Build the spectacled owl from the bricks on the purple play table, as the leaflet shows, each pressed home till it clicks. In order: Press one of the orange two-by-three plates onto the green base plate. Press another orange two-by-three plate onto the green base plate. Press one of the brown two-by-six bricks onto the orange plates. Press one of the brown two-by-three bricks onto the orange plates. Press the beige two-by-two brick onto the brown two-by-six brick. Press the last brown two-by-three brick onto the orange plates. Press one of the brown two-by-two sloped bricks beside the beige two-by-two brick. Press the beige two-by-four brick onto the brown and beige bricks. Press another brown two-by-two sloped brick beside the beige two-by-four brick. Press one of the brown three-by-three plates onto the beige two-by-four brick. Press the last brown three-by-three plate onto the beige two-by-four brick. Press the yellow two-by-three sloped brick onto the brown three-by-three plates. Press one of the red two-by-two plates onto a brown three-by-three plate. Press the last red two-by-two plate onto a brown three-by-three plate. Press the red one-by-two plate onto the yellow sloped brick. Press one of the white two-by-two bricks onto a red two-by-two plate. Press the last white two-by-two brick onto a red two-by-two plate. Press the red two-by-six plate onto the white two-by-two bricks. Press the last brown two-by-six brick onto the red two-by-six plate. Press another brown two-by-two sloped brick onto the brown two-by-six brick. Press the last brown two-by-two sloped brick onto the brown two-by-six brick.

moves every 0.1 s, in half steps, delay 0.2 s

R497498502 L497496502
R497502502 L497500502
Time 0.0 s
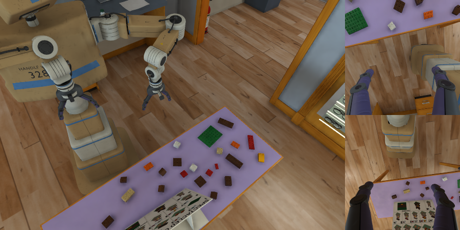C553 R405680386500600500590500544126t500426646i500574647e356603368 L483719431500600500410500456126t500575646i500426647e504636476

R496512500e500508504 L497512499e499516498
R496528500e500524504 L497528499e501532497
R496542500e501540502 L497542502e500544500
R497550502e504550500 L497550502e500546500
R497550502e503550498 L497548502e502546499
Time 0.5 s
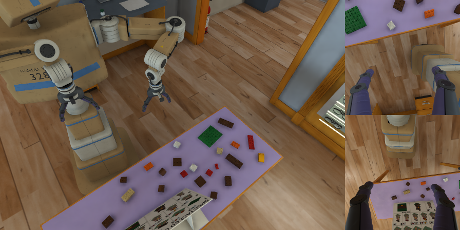C553 R405684386500600500590500544126t500426646i500574647e356605368 L483724431500600500410500456126t500575646i500426647e504639475

R497544502e503546501 L497542499e502544499
R496542500e503548501 L496542500e500546500
R496544500e503552498 L497542502e500548500
R497540502e503550498 L498540501e500544500
R497540502e504546500 L498538501e502542499
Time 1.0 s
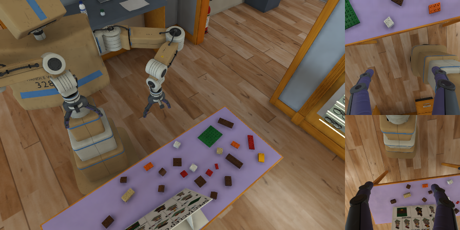C553 R405697386500600500590500544126t500426646i500574647e356618367 L482737431500600500410500456126t500575646i500426647e504651475

R497538502e503544501 L496536500e502542499
R496538500e503544501 L496536500e502544499
R496532500e501540502 L498532501e500542500
R497520499e500528504 L498518501e501530502
Re502512503
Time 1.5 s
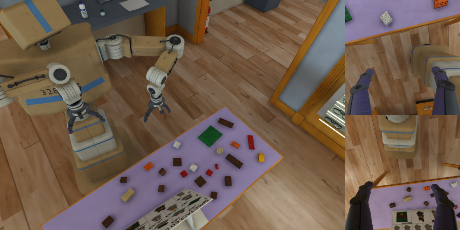C553 R405708386500600500590500544126t500426646i500574647e356630366 L482747431500600500410500456126t500575646i500426647e504662475

R497500502
hold
hold
hold
hold
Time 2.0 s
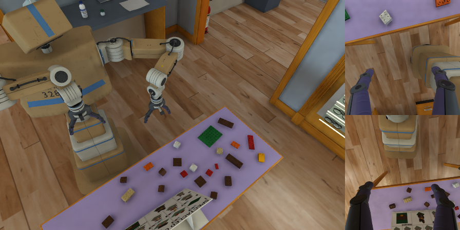C553 R405710386500600500590500544126t500426646i500574647e356633367 L483749431500600500410500456126t500575646i500426647e504666475

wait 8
L501498502t500489500i500511500
L508502502499496498500t500488500i500512500
L532514506499488498500t500489500i500511500e500496519
L559526510500480500500t500492499i500510499e499494524
L586536516500474500500t500494500i500511500
L600542519499470498500t500494500i500511500
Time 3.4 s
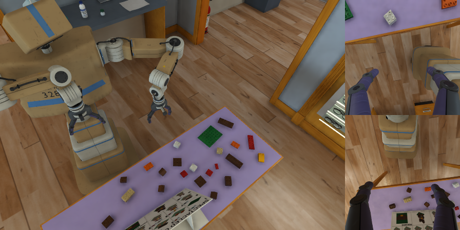C553 R405710386500600500590500544126t500426646i500574647e356633367 L487751432500600500413500451107t500562646i500438647e504665477

L606546525499466498500t500494500i500512500
L608548528499466498500t500493500i500512497
L609548530499466498500t500493500i500512493
L604544529498468497500t500492500i500513486
L593538526500470496500t500492498i500511487
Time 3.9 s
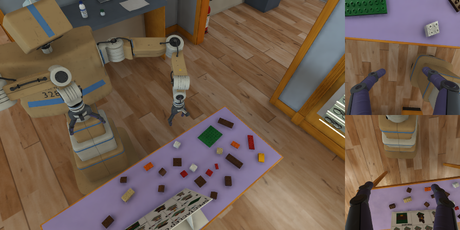C553 R405710386500600500590500544126t500426646i500574647e356633367 L514764437499600500430499429079t500552646i500456645e503668483

L576532523501476497500t500492495i500504493
L544518513499486498500t500492491i500503496
L518506505499494498500t500490488i500502498
L504500502t500488492i500502499
Lt500490499i500513495
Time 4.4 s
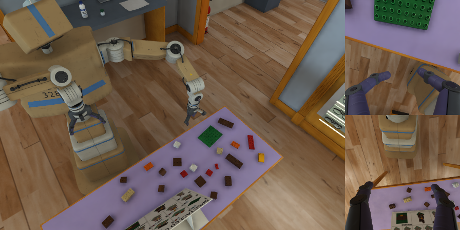C553 R405710386500600500590500544126t500426646i500574647e356633366 L533772443499600500446500416054t500539640i500469632e503672477

Lt500502501i500501500
Lt500502496
Lt500502495
Lt500498496
L496494500t500496500i500509497
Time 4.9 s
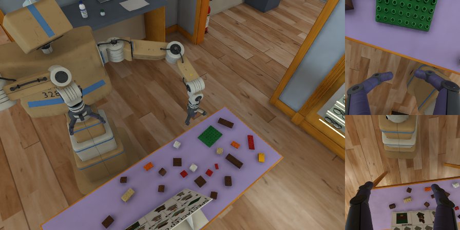C553 R405710386500600500590500544126t500426646i500574647e356633366 L534772443500600500446500416043t500532633i500473630e503672477

L494492502t500498499i500499500
Li500499500
Lt500501499i500495501
L496496500
hold
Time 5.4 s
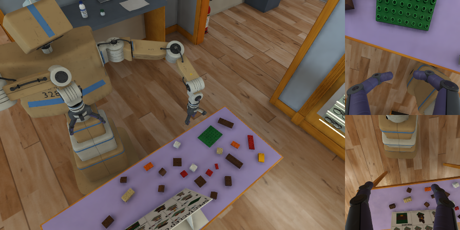C553 R405710386500600500590500544126t500426646i500574647e356633366 L533772443500600500446500416040t500529630i500473630e503672477

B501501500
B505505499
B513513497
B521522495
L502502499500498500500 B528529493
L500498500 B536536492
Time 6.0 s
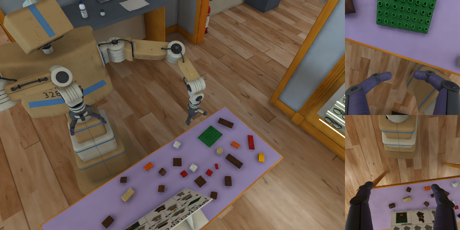C553 R407710385500600500590500544126t500426646i500574647e359633366 L536771441500600500446500416042t500530630i500471630e507672476

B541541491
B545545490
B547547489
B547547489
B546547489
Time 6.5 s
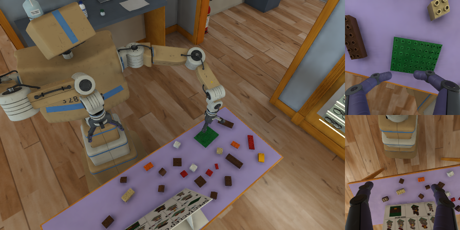C553 R431710376500600500591500541126t500426646i500574647e382633357 L561772427500600500444500417042t500530630i500471630e533672463

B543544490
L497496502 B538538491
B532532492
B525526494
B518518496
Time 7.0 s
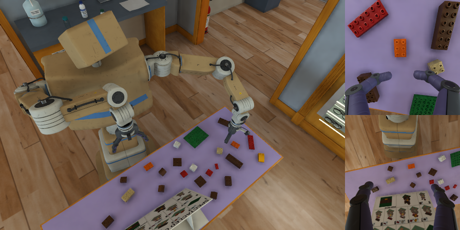C553 R459710363499600500592500538126t500426646i500574647e408633346 L591772410500600500441500419042t500530630i500471630e563672447

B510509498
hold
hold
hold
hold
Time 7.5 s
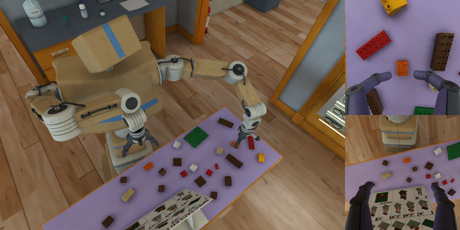C553 R468710358500600500593500537126t500426646i500574647e417633342 L601772403500600500440500420042t500530630i500471630e574671441

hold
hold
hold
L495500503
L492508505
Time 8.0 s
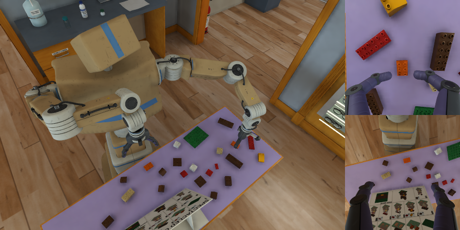C553 R468710358500600500593500537126t500426646i500574647e418633342 L601772403500600500440500420042t500530630i500471630e574672441

L488524508
L488538510500502500500
L490544506
L495538503
L497526502
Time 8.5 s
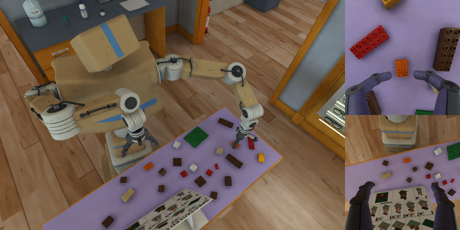C553 R468710358500600500593500537126t500426646i500574647e418633342 L599777405500600500440500420042t500530630i500471630e574674440

L498512501
L498504501
L497502502
L497502502
hold
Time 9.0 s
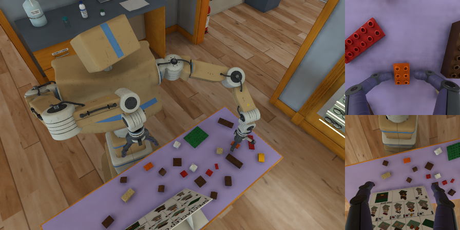C553 R468710358500600500593500537126t500426646i500574647e418633342 L599784405500600500439500421042t500530630i500471630e573677438

hold
L497496502
L498496501t500493500i500504501
hold
Li500504500
Li500505500
Lt500499500i500505500
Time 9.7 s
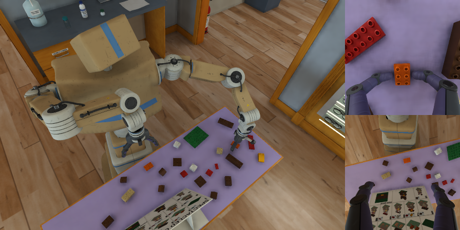C553 R468710358500600500593500537126t500426646i500574647e418633342 L599785405500600500439500421035t500525630i500473630e573677438

Lt500499500
Rt500501500i500499500 Lt500502500i500501500
R494498502t500512500i500488500 Lt500495497i500511495
R490500499 Lt500487493i500521488
R472510489t500511499i500489499e478492483 Lt500483491i500525484
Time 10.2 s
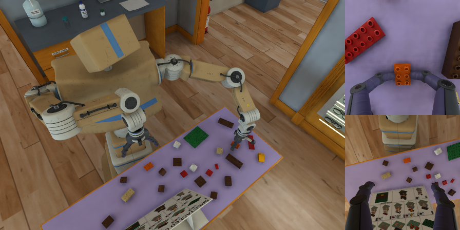C553 R468710358500600500593500537126t500426646i500573647e418633342 L599785405500600500439500421029t500524630i500478630e573677438

R447522477499500498500t500507499i500490499e455486470 Li500524486
R420532463t500506500i500489500e431480459 Lt500482491i500526485
R400542455t500505500i500488500e417478458
R390546449t500506500i500488500e411492453
R388546450t500507500i500488500e411514450
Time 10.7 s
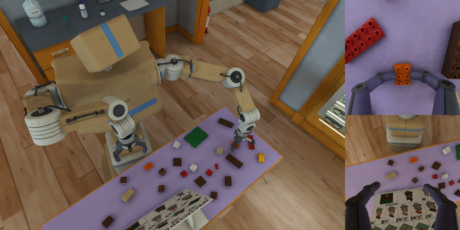C553 R456715352501600499593500537095t500443646i500554647e409631336 L599784405500600500439500421026t500522629i500480630e573677438

R390546449t500508500i500488500e408526452
R389548448501500502500t500508500i500488500e405532459
R389548448t500508500i500488500e403534467
R389548448t500508500i500495500e397536473
R390548449t500508500i500495500
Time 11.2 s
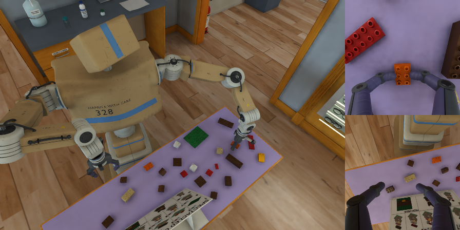C553 R428728338501600500593499537067t500453646i500537647e384634324 L599784405500600500439500421025t500522630i500480630e573677438

R387548449t500511500
R387548449t500503500i500494499
R387548449t500513497i500479494
R397544454t500504499i500495499
R413536460t500515497i500484495
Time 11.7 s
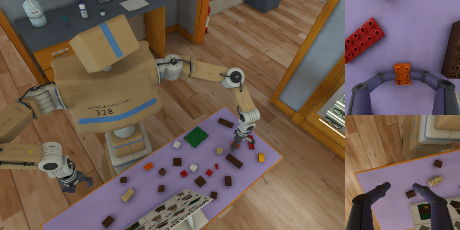C553 R400741325501600501593499537047t500465646i500529646e355645320 L599784405500600500439500421025t500522630i500480630e573677438

R440524472t500499502i500511503
R466512484
R489502493
R497500499
Rt500499500
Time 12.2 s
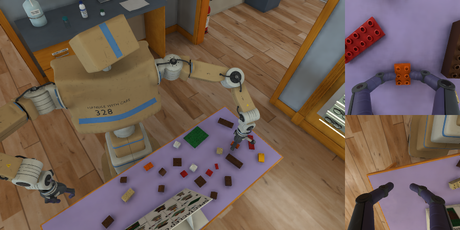C553 R383749317500600501593499537038t500471646i500526646e338652325 L599784405500600500439500421025t500522630i500480630e573677437

hold
Ri500501500
hold
R498496501
R498494501
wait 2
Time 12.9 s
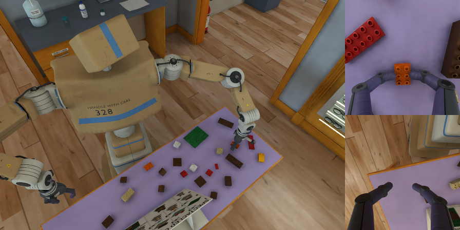C553 R383749317500600500593500537043t500470646i500530647e338653325 L599784405500600500439500421025t500522630i500480630e573677437

hold
L498496501
L498490501
L496472500
L489454498500502500500
L468448487500510500500
L446456475500518500500
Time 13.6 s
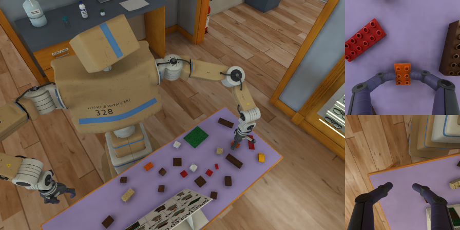C553 R384749317500600500593500537043t500470646i500530647e337652325 L598781405500600500439500421025t500522630i500480630e573676439

L419472462500526500500
L399488453500530500500
L390496449500534500500
L391498451501534502500
L401500456501530502500t500482489
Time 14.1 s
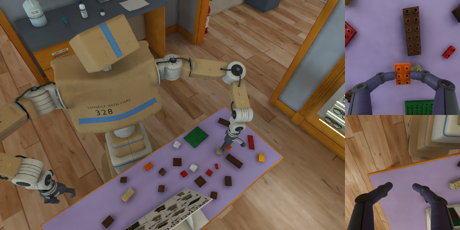C553 R383749317500600500593500537043t500470646i500530647e337652325 L580774396501600500425500434025t500522630i500480630e574672441

L418500464501524502500
L448500478500516500500
L475498490
L492498498
R499498503 L497498502499500503500
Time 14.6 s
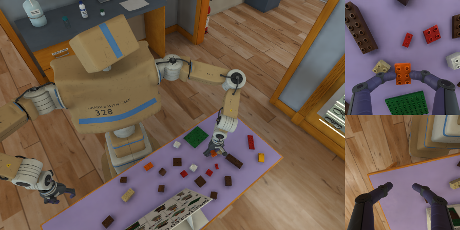C553 R383749316500600500593500537043t500470646i500530647e338652325 L561775387501600500412501452025t500522630i500480630e573675430

hold
hold
L500498500
hold
B498498505
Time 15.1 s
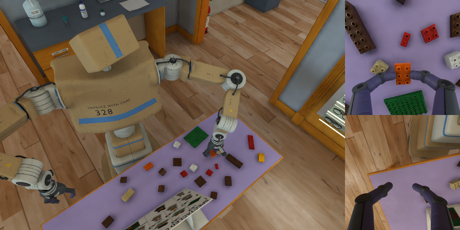C553 R383749317500600500593500537043t500470646i500530647e337652325 L560775387500600500412500452025t500522630i500480630e573675430

B494492518
B487485536
L495494503 B482478551
B479474560
B479473562
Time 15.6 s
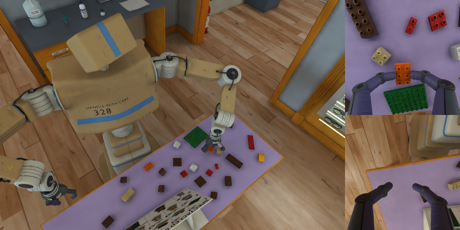C553 R386749315500600500590500543043t500470646i500530647e338652321 L557775397500600500416500446025t500522630i500480630e568675438

B481476556
B485481544
B491489525
hold
hold
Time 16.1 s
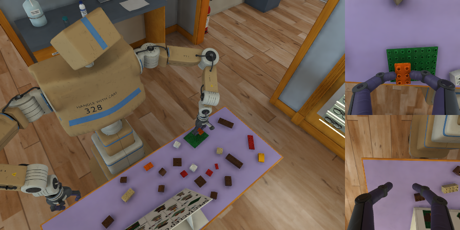C553 R391749312500600500581500559043t500470646i500530647e345652308 L545775424500600500427500431025t500522630i500480630e547675468

hold
hold
hold
hold
hold
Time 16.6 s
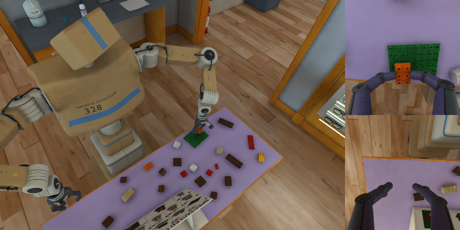C553 R392749311500600500580500560043t500470646i500530647e345652307 L544775425500600500428500431025t500522630i500480630e545675470

hold
L498500501
L498504501
L498512501
L499520503
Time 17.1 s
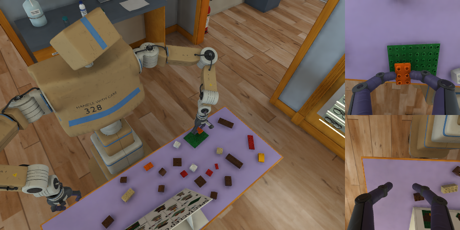C553 R392749311500600500580500560043t500470646i500530647e345652307 L544775425500600500428500431025t500522630i500480630e545675470

L499518503
L498508501
hold
L498498501t500482488i500525485
L498498501
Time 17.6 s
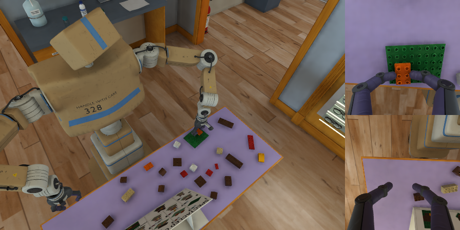C553 R392749311500600500580500560043t500470646i500530647e345652307 L544779425500600500428500431025t500522630i500480630e545677469

hold
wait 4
L499498503
hold
hold
hold
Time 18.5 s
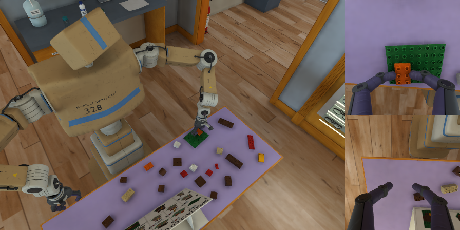C553 R392749311500600500580500560043t500470646i500530647e345652307 L544779425500600500428500431025t500522630i500480630e545677469

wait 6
L502498499
L504500500
L503502501
L500504500
L500506500
L500506500
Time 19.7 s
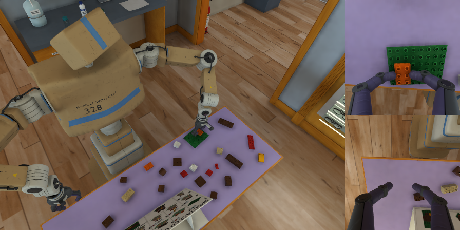C553 R392749311500600500580500560043t500470646i500530647e345652307 L545780425500600500428500431025t500522630i500480630e545677469

L498506501
L497508502
L498514504
L499520503
L499524503t500483491i500527483
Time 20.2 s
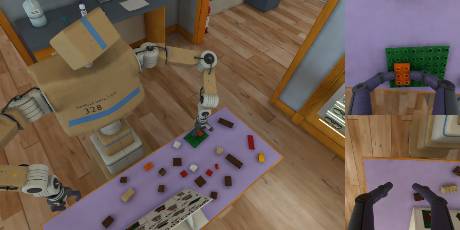C553 R392749311500600500580500560043t500470646i500530647e345652307 L545782425500600500428500431025t500521629i500479630e545678468

L499528503
hold
Lt500484493i500528486
hold
hold
